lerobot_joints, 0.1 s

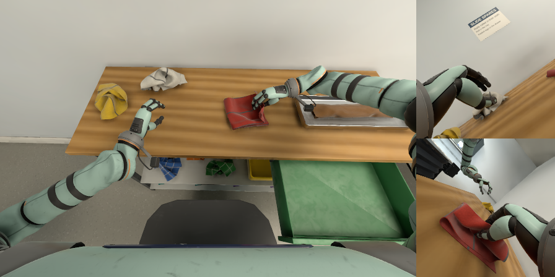R joints 71 57 -90 67 -27 76 44, 511 -179 878, -5 52 -85, -8 85 52, 0, tips 12 31 106, 16 43 105, 4 42 106. L joints 9 51 -38 135 124 47 -103, 438 148 943, 73 -34 -60, -61 7 -79, 23, tips 12 -21 104, 18 -57 106, 4 -57 106. Torso joints 248. Base. Head 0 55. Camera 125 0 1355, 47 0 -88, 0 -100 0
{"right_j1.pos": 71.4, "right_j2.pos": 57.2, "right_j3.pos": -90.0, "right_j4.pos": 66.6, "right_j5.pos": -27.2, "right_j6.pos": 75.7, "right_j7.pos": 44.4, "right_grip.pos": 0, "right_thumb_x.pos": 12.0, "right_thumb_y.pos": 31.0, "right_thumb_z.pos": 105.6, "right_index_x.pos": 16.4, "right_index_y.pos": 42.6, "right_index_z.pos": 105.4, "right_middle_x.pos": 4.0, "right_middle_y.pos": 42.1, "right_middle_z.pos": 105.6, "left_j1.pos": 8.9, "left_j2.pos": 51.3, "left_j3.pos": -38.4, "left_j4.pos": 134.6, "left_j5.pos": 124.4, "left_j6.pos": 47.3, "left_j7.pos": -103.0, "left_grip.pos": 29, "left_thumb_x.pos": 12.4, "left_thumb_y.pos": -21.3, "left_thumb_z.pos": 104.4, "left_index_x.pos": 18.1, "left_index_y.pos": -57.2, "left_index_z.pos": 105.7, "left_middle_x.pos": 3.8, "left_middle_y.pos": -57.5, "left_middle_z.pos": 105.6, "t1.pos": 248.4, "forward.pos": 0.0, "left.pos": 0.0, "turn_left.pos": 0.0, "pan.pos": -0.1, "tilt.pos": 54.9}

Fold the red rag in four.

{"right_j1.pos": 71.5, "right_j2.pos": 57.2, "right_j3.pos": -90.0, "right_j4.pos": 66.6, "right_j5.pos": -27.2, "right_j6.pos": 75.7, "right_j7.pos": 44.4, "right_grip.pos": 17, "right_thumb_x.pos": 13.0, "right_thumb_y.pos": 26.0, "right_thumb_z.pos": 104.6, "right_index_x.pos": 18.4, "right_index_y.pos": 55.6, "right_index_z.pos": 106.4, "right_middle_x.pos": 3.0, "right_middle_y.pos": 53.1, "right_middle_z.pos": 105.6, "left_j1.pos": 8.9, "left_j2.pos": 51.3, "left_j3.pos": -38.4, "left_j4.pos": 134.6, "left_j5.pos": 124.4, "left_j6.pos": 47.3, "left_j7.pos": -103.0, "left_grip.pos": 29, "left_thumb_x.pos": 12.5, "left_thumb_y.pos": -21.2, "left_thumb_z.pos": 104.4, "left_index_x.pos": 18.1, "left_index_y.pos": -57.2, "left_index_z.pos": 105.7, "left_middle_x.pos": 3.8, "left_middle_y.pos": -57.5, "left_middle_z.pos": 105.5, "t1.pos": 248.4, "forward.pos": 0.0, "left.pos": 0.0, "turn_left.pos": 0.0, "pan.pos": -0.1, "tilt.pos": 54.9}
